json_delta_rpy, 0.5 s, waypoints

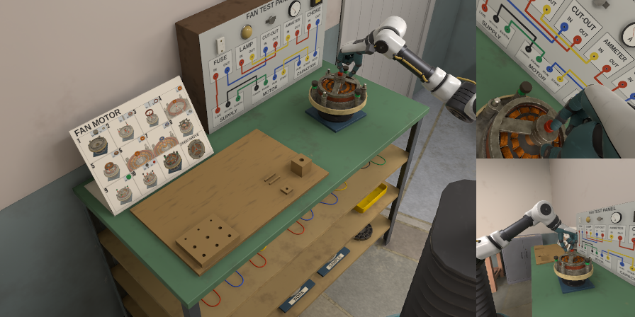R 551 -533 196, 12 -2 -99, 98 -18 12, 10, tips 15 29 125, 15 65 125, 6 43 74, -10 40 66, -22 39 60. Base. Camera 217 901 1098, 35 -65 -67, -90 -44 -4

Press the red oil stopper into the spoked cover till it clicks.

{"arm": {"position": {"x": -4.5, "y": 0.0, "z": -22.0}, "rotation": {"roll": 0.6, "pitch": 1.9, "yaw": 0.0}, "thumb": {"thumb_x": -0.2, "thumb_y": 0.6, "thumb_z": -0.7}, "index": {"index_x": 0.7, "index_y": -0.5, "index_z": 0.6}, "middle": {"middle_x": -0.1, "middle_y": -0.7, "middle_z": -0.6}, "ring": {"ring_x": 0.0, "ring_y": 0.1, "ring_z": -0.3}, "little": {"little_x": 0.2, "little_y": 0.0, "little_z": 0.0}}, "base": {"forward": 0.0, "left": 0.1, "turn_left": 0.0}}
